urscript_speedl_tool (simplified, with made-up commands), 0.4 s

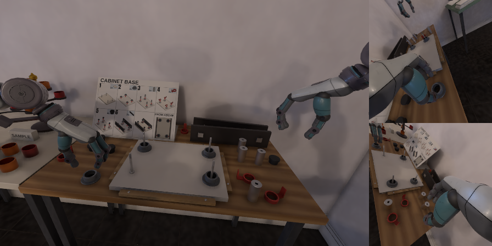R 361 216 458, 0 100 0, -58 0 81, 52, tips 21 22 153, 34 94 154, 9 94 154. L -304 363 434, 0 100 0, -99 0 -14, 52, tips 21 -22 153, 33 -94 154, 9 -95 154. Camera 436, 2 43 90, 100 -5 0

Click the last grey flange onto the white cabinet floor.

right: speedl(in_tool([0.000, 0.000, 0.000, 0.00, 0.00, 0.00]), a=5)
right: rq_move(145)
right: set_thumb([0.000, 0.000, 0.000])
right: set_index([0.000, 0.000, 0.000])
right: set_middle([0.000, 0.000, 0.000])
left: speedl(in_tool([-0.005, 0.004, 0.067, 0.00, 0.00, 0.00]), a=5)
left: rq_move(144)
left: set_thumb([0.000, 0.000, 0.000])
left: set_index([0.000, 0.000, 0.000])
left: set_middle([0.000, 0.000, 0.000])
